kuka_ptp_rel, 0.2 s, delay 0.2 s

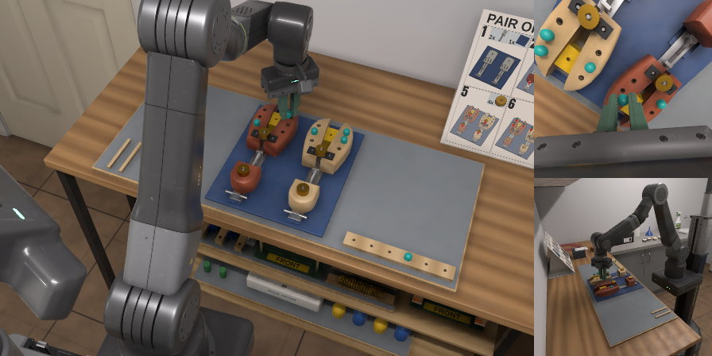R joints 1 39 77 0 64 140, 596 -73 102, 0 0 -100, -63 78 0, 14. Torso joints 453. Base. Camera -282 -285 993, 60 18 -78, 28 -96 0

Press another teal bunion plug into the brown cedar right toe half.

PTP_REL {A1 0.02, A2 0.66, A3 0.60, A4 0.00, A5 -1.26, A6 -0.02}
GRIP(0.0)
